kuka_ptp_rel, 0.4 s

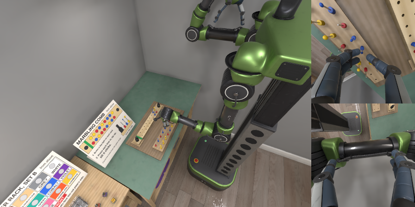R joints 0 78 130 0 112 0, 260 -219 1526, 0 0 -100, 100 0 0, 126, tips 0 -75 146, 12 74 147, -12 74 147. L joints 10 -10 110 29 -72 132, 452 236 892, 0 0 -100, 81 -59 0, 13, tips 0 16 145, 12 -15 147, -12 -14 146. Torso joints 726. Base. Camera 77 759 1898, 42 -50 -76, -83 -55 -9

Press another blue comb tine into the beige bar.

L: PTP_REL {A1 0.08, A2 0.07, A3 -6.02, A4 1.21, A5 5.12, A6 -3.27}
L: GRIP(14.6)
